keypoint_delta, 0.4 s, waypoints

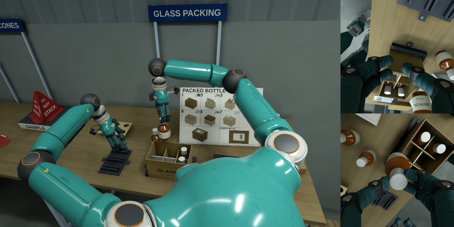R -71 573 797, 0 100 -1, 40 -1 -91, 18, tips 0 -18 145, 12 18 146, -12 16 147. L -244 644 712, 36 93 0, -1 1 100, 13, tips 0 15 145, 12 -14 147, -12 -14 147. Base. Camera 1681, -4 57 82, 100 6 0

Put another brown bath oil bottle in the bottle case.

R470513474502499485494499515t500522490i500482493m500482493 L500500500501499505501499496t500500500i500500500m500500500 B500500500
